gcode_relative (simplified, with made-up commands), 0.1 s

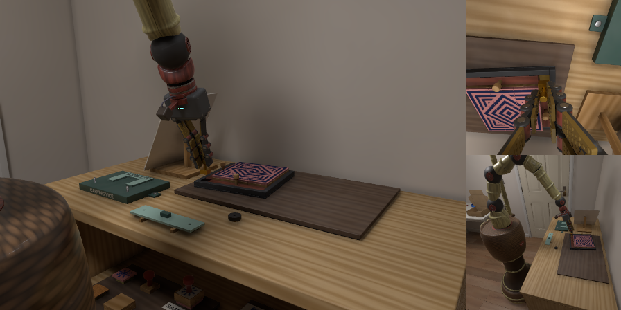R 622 210 86, 34 5 -94, -26 97 -5, 12. Base. Camera 14 -480 319, 70 68 -24, 69 -72 -1

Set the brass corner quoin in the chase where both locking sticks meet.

G91 G1 X-0.2 Y-0.1 Z-2.6 A0.0 B0.0 C0.0 S7.7
